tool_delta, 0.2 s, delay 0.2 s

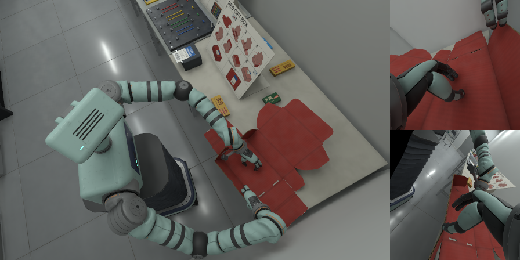R 113 932 77, -2 100 9, -32 -9 94, 44, tips 13 11 104, 18 68 105, 4 68 105. L 145 993 224, 3 96 -26, -92 13 37, 34, tips 11 -21 103, 18 -67 105, 3 -68 106. Base. Camera 1859, -10 92 39, 99 11 0

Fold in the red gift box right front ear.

R499499501500500500501t500499500i500500500m500500500 L496499508501500500507t496507501i500499500m500500500 B500500500
